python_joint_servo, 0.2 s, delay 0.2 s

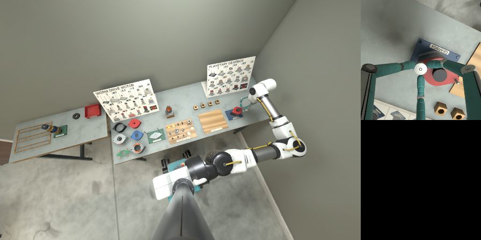R joints 107 104 -100 105 87 -93 -78, 342 -675 105, 0 0 -100, 18 98 0, 26, tips 0 -19 199, 17 10 199, -17 10 199. Torso joints 313. Base. Camera 83 -31 1012, 34 -11 -93, -33 -94 -1
arm.servo_j([1.865, 1.809, -1.750, 1.841, 1.526, -1.625, -1.358])
arm.gripper.move(0.026)
arm.move_thumb(0.000, -0.019, 0.199)
arm.move_index(0.017, 0.010, 0.199)
arm.move_middle(-0.017, 0.010, 0.199)
torso.move(0.313)
base.move(0.000, 0.000, 0.000)

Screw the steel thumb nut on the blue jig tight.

arm.servo_j([1.850, 1.814, -1.744, 1.846, 1.526, -1.610, -2.024])
arm.gripper.move(0.006)
arm.move_thumb(0.000, -0.008, 0.196)
arm.move_index(0.001, 0.000, 0.194)
arm.move_middle(-0.002, 0.001, 0.194)
torso.move(0.312)
